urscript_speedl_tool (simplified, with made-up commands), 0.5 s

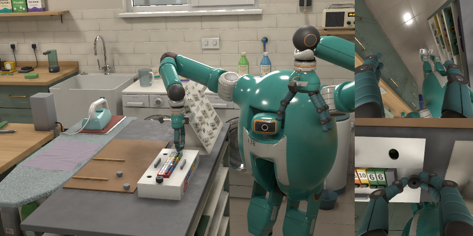R -23 678 1728, 0 100 0, 17 0 99, 22, tips 0 -20 146, 12 19 147, -12 19 147. L 340 406 1193, 0 100 0, -73 0 69, 126, tips 0 75 145, 12 -74 147, -12 -74 147. Base. Camera 1647, -1 30 95, 100 5 0

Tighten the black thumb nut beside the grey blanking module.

right: speedl(in_tool([0.001, 0.002, 0.000, 0.00, -0.01, 2.18]), a=5)
right: rq_move(251)
right: set_thumb([0.000, 0.045, -0.021])
right: set_index([0.000, -0.030, -0.014])
right: set_middle([0.000, -0.034, -0.013])
left: speedl(in_tool([0.000, 0.000, 0.000, 0.00, 0.00, 0.00]), a=5)
left: rq_move(0)
left: set_thumb([0.000, 0.000, 0.000])
left: set_index([0.000, 0.000, 0.000])
left: set_middle([0.000, 0.000, 0.000])
set_base([0.000, 0.000, 0.000])
